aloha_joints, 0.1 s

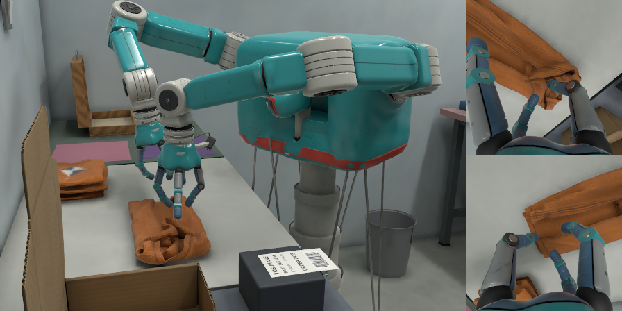R joints 103 54 -105 108 111 -62 68, 409 -170 96, -14 8 -99, 99 -6 -14, 30, tips 0 -22 123, 43 0 124, 0 22 123, -90 0 113. L joints 99 24 -91 75 -78 75 -153, 494 20 98, 1 0 -100, -75 66 -1, 23, tips 0 15 123, 94 0 110, 0 -21 123, -94 0 111. Torso joints 389. Base. Camera 1097 796 484, -67 -69 -28, -72 70 0
[1.720, 0.419, -1.591, 1.314, -1.366, 1.308, -2.665, 0.18, 0.000, 0.015, 0.123, 0.094, 0.000, 0.110, 0.000, -0.021, 0.123, -0.094, 0.000, 0.111, 1.795, 0.942, -1.839, 1.892, 1.945, -1.076, 1.186, 0.24, 0.000, -0.022, 0.123, 0.043, 0.000, 0.124, 0.000, 0.022, 0.123, -0.090, 0.000, 0.113, 0.389, 0.000, 0.000, 0.000]

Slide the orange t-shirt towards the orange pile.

[1.722, 0.435, -1.598, 1.344, -1.378, 1.296, -2.623, 0.24, 0.000, 0.022, 0.123, 0.096, 0.000, 0.108, 0.000, -0.022, 0.123, -0.097, 0.000, 0.108, 1.793, 0.934, -1.827, 1.873, 1.939, -1.083, 1.139, 0.24, 0.000, -0.022, 0.123, 0.039, 0.000, 0.123, 0.000, 0.021, 0.123, -0.090, 0.000, 0.113, 0.389, 0.000, 0.000, 0.000]
